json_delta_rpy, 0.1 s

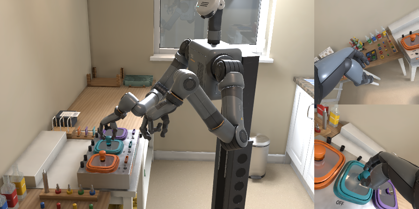R 571 -29 1011, 0 0 -100, 90 -43 0, 28, tips 17 25 124, 26 69 125, 6 70 125, -13 41 60. L 456 439 1238, 0 -1 -100, -100 -1 0, 36, tips 17 -20 124, 26 -73 124, 6 -73 124, -13 -40 67. Base. Camera 734 1464 1767, -25 -90 -36, -96 26 1

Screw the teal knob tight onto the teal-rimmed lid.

{"right": {"position": {"x": 0.5, "y": -0.6, "z": -0.3}, "rotation": {"roll": -0.2, "pitch": 0.1, "yaw": 10.0}, "grip": 0.27, "thumb": {"thumb_x": 0.0, "thumb_y": 6.6, "thumb_z": 0.0}, "index": {"index_x": 0.2, "index_y": -6.4, "index_z": 0.0}, "middle": {"middle_x": 0.0, "middle_y": -1.9, "middle_z": -1.2}, "ring": {"ring_x": -0.1, "ring_y": -1.0, "ring_z": 6.1}}}
